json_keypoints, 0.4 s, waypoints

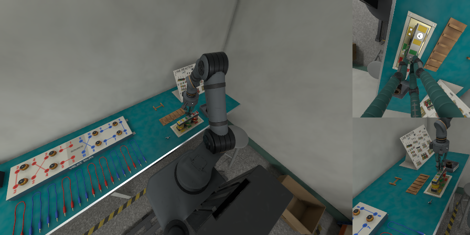R 413 -282 134, 1 -1 -100, 46 89 0, 17. Camera 1 126 829, 50 -35 -79, -58 -82 0
{"arm": {"points": [411.9, -281.2, 253.8, 404.4, -298.4, 133.9, 421.0, -265.9, 133.7]}}

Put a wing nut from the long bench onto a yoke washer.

{"arm": {"points": [411.7, -280.5, 245.8, 408.0, -290.3, 125.8, 417.3, -272.6, 125.7]}}
